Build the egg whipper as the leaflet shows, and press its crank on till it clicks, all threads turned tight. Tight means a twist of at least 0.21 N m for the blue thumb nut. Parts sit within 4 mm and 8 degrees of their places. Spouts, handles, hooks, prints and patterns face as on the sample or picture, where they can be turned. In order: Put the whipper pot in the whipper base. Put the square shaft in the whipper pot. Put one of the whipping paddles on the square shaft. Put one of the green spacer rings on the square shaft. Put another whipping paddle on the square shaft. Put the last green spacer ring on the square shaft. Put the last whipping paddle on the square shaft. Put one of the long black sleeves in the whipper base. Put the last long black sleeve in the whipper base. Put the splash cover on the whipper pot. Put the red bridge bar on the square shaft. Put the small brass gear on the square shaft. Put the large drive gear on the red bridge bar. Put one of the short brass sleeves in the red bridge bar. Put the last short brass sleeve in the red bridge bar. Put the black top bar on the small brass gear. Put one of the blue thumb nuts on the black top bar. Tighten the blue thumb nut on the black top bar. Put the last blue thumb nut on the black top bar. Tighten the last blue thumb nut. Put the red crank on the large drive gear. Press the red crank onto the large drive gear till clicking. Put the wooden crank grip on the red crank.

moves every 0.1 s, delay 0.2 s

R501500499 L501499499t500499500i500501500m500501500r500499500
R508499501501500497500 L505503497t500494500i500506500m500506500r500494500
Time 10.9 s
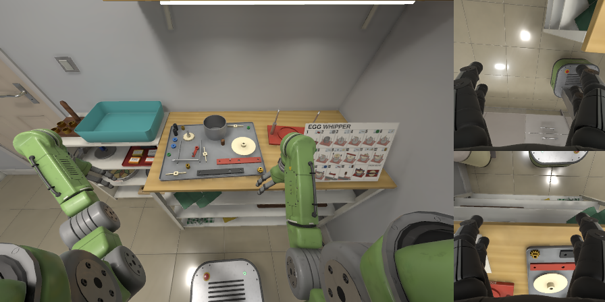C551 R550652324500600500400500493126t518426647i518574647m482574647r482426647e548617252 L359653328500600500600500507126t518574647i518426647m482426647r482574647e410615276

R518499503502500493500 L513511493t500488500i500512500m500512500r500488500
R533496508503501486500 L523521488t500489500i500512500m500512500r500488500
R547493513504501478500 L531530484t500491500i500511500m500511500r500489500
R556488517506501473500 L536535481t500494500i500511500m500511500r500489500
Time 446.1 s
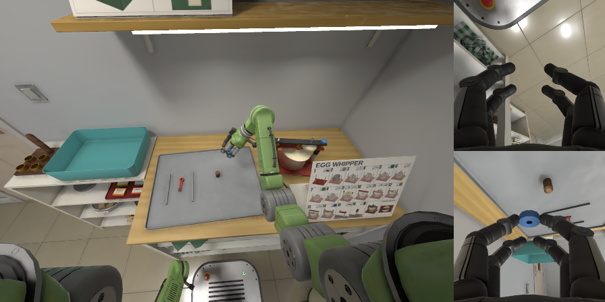C551 R504645372448585509483500402025t518480647i518521646m482513644r482487644e544627299 L434771249477597489455479413040t518528647i518472647m482472647r482528647e450647211

R553483511500496500500
R553484511500497500500e525472513 Le500500501
R553484511500498500500i500493498e525467511 Le499500501
R552484510500498500500e525465511 Le501500501
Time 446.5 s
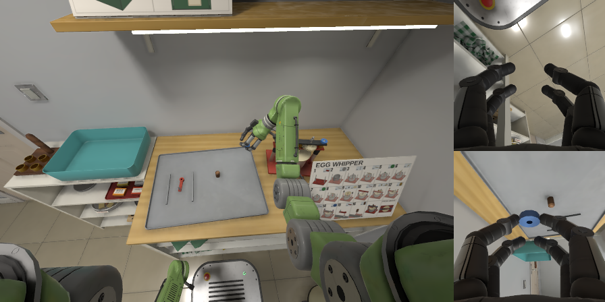C551 R526639377447584506488500401026t518480647i518522647m482515645r482485645e554618305 L434771249477597489455479413040t518528647i518472647m482472647r482528647e450647211

R552483510500498499500e525464512 Le500501501
R548485510e524464511 Le499500500
R543487509500499499500e522467511
R532490506e517473507 Le500499501
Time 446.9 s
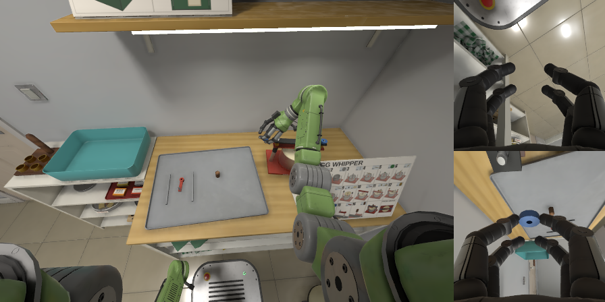C551 R547633382447584504491499400026t518480647i518521647m482516645r482485645e564603309 L433771249477597489455479413040t518528647i518472647m482472647r482528647e450647212

R521493503e511482505
R509497501501500500500e505492503
R502497500
hold
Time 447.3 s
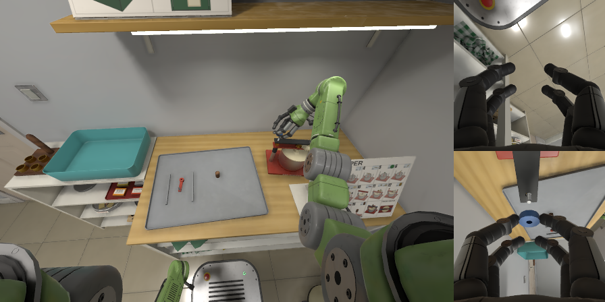C551 R560630385447584503492499400026t518480647i518521647m482516645r482485645e569595311 L433771249477597489455479413040t518528647i518472647m482472647r482528647e449647212

R499499498
hold
hold
hold
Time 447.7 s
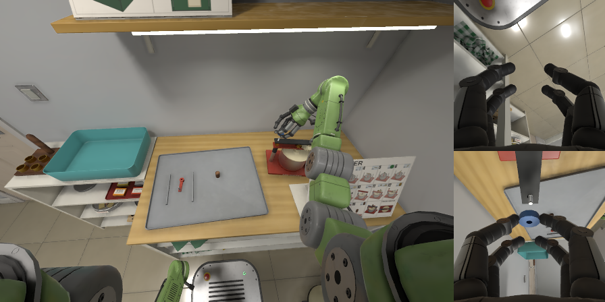C551 R560630385447584504492500400026t518480647i518521647m482516645r482485645e570595311 L433771249477597489455479413040t518528647i518472647m482472647r482528647e449647212

R499502498
R498507497e498500498 Le500500499
R498512497
R498510498500500499500
R499507499
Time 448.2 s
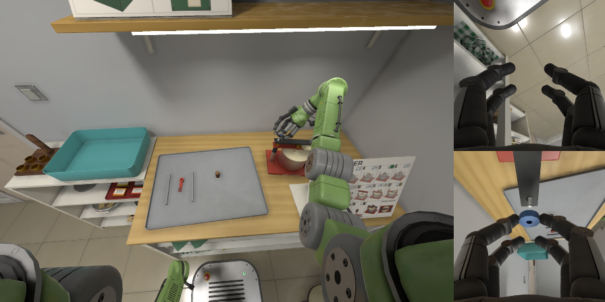C551 R560632385447584504492500400026t518480647i518521647m482516645r482485645e569596310 L433771249477597489455479413040t518528647i518472647m482472647r482528647e450647212

R499503499
hold
hold
hold
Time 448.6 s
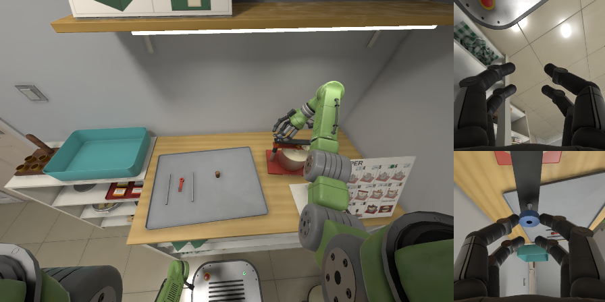C551 R559635384447585504492500400026t518480647i518521647m482516645r482485645e569597310 L433771249477597489455479413040t518528647i518472647m482472647r482528647e449647212

hold
hold
R498499498
hold
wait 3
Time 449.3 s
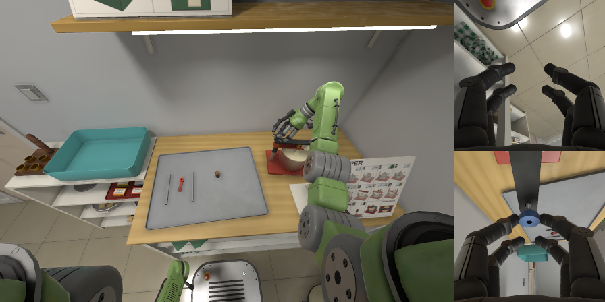C551 R559635384447585504492500400026t518480647i518521647m482516645r482485645e569598310 L433771249477597489455479413040t518528647i518472647m482472647r482528647e450647212

R500499499
R500501499500500501500
R500503499
R499501499
R499498499
R499500499t500505499m500499500r500501500
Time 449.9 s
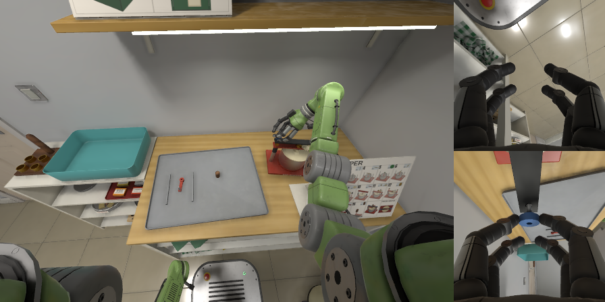C551 R559636384446584504492500400023t518481647i518519646m482516645r482485645e569598310 L433771249477597489455479413040t518528647i518472647m482472647r482528647e450647212

R500504498
R500504498
hold
hold
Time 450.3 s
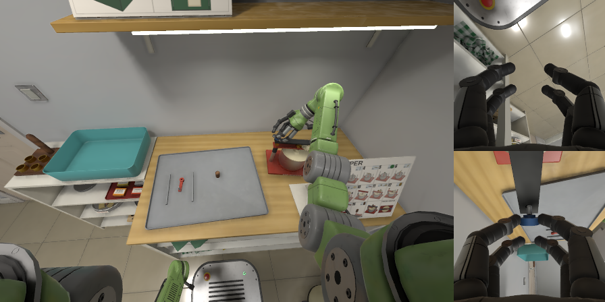C551 R559636385446584504492500400021t518482647i518519646m482515645r482486645e569599310 L433771249477597489455479413040t518528647i518472647m482472647r482528647e450647212

R500497499t500503499i500496499m500501500r500499500
R500492498t500502499i500497500m500502501r500498501
R499486498500500499500
R499482499i500497500m500502501r500498501
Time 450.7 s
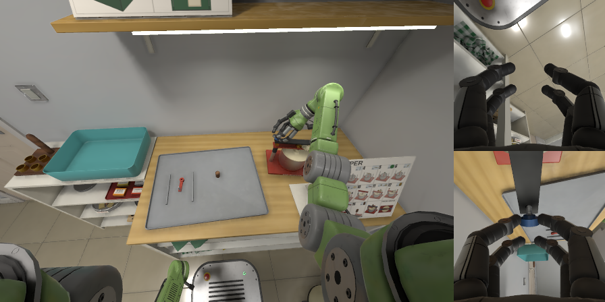C551 R559635384447584504492500400022t518482647i518519646m482515645r482485645e569598310 L433771249477597489455479413040t518528647i518472647m482472647r482528647e449647212

R499484499500500498500i500497499m500502500
R499489498t500501500i500498499r500498500
R498495498
R499498499i500497499
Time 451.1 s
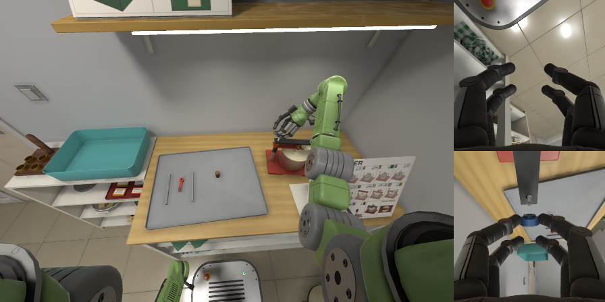C551 R559629384448586504492500400022t518482647i518520647m482517646r482483646e569594310 L433771249477597489455479413040t518528647i518472647m482472647r482528647e450647212

Rt500504498i500494498m500497499r500503499
hold
R499499498500501499500
R500498498500505496500t500504499
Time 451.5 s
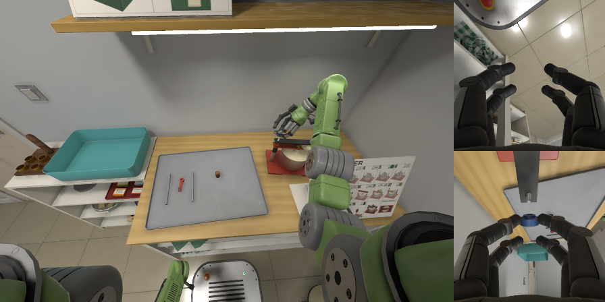C551 R559629384448586504492500400021t518482646i518519646m482516645r482484645e568593310 L433771249477597489455479413040t518528647i518472647m482472647r482528647e449647212

R502497497501512493500
R503497496502522490500
R503497495503530487500
R502498495505535487500
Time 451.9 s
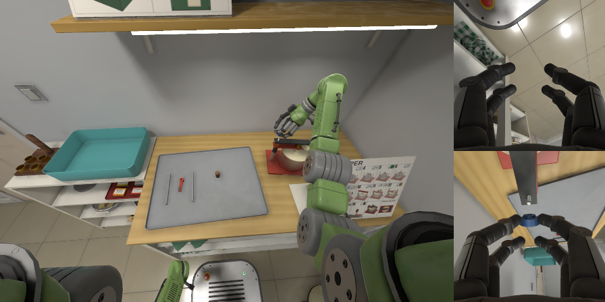C551 R560629384458590513475502403021t518482646i518519646m482515645r482485645e566598306 L433771249477597489455479413040t518528647i518472647m482472647r482528647e449647211

R500498496507537488500
R497500498510538490500i500494498m500499500r500501500
R495500499513537492500r500502500
R494502498517536495500t500505499i500493498m500498500
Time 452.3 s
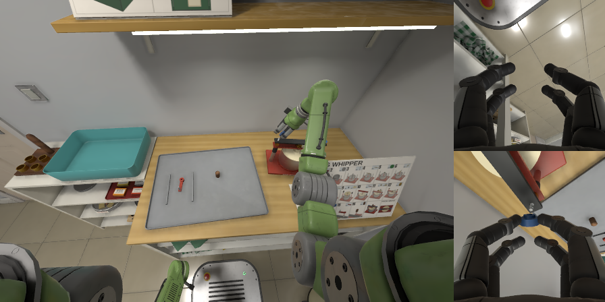C551 R562628384487592537432519429021t518482646i518519646m482515645r482485645e557610296 L433771249477597489455479413040t518528647i518472647m482472647r482528647e450647212

R495501498519535497500t500504499i500494499m500499500r500501500
R495501498522534498500t500503499i500495499m500501500r500499500
R495501498524532500500i500496499m500503501r500498501
R496503498527530502500t500502499r500497501
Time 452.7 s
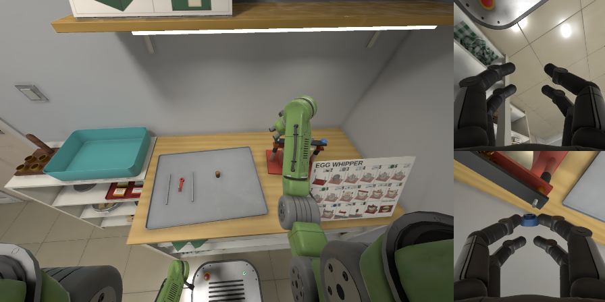C551 R560629384516579560409535479021t518482647i518519647m482514645r482487645e548624284 L434771249477597489455479413040t518528647i518472647m482472647r482528647e450647212

R497502498529528503500i499497499m500503501
R500502498531525504500r500498500
R502501498533522505500i499498499r500498500
R505501498531518506500t500502500
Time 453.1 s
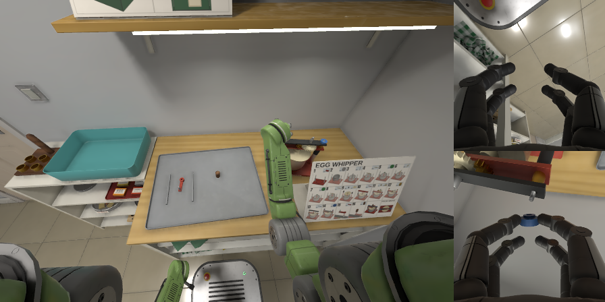C551 R559629384540553575409528530022t518482646i518519647m482517646r482484646e544635272 L434771249477597489455479413040t518528647i518472647m482472647r482528647e450647212

R505500497527513505500i499497499
R505500498520508504500t500504499i499494498m500497499r500503499
R504500498514505502500m500498500
R502500499508503501500t500503499i499495499r500502500
